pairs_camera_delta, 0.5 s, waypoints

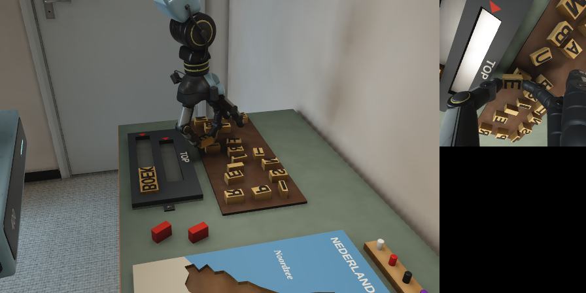R -42 -32 1004, 7 83 55, 74 -41 53, 36, tips 0 -31 176, 30 110 169, 0 28 178, -30 106 171. Camera 536, 1 -87 -50

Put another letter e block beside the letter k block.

position x=-40 y=+10 z=-18 rotation rx=+1.0 ry=-43.2 rz=-25.0 grip=-15 thumb thumb_x=+0 thumb_y=+4 thumb_z=-1 index index_x=+0 index_y=+4 index_z=-3 middle middle_x=+0 middle_y=-5 middle_z=-1 ring ring_x=+0 ring_y=+0 ring_z=-1
